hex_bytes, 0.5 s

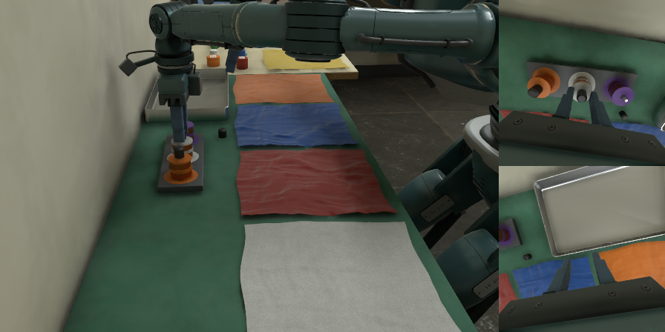R -50 336 1217, -25 97 -1, -5 0 100, 40. L -136 382 913, 0 100 0, 4 0 100, 29. Base. Camera 449, -1 45 89, 100 1 0

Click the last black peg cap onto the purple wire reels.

7FE7E680C800800800A2E8008007A3800800800B0B800800800
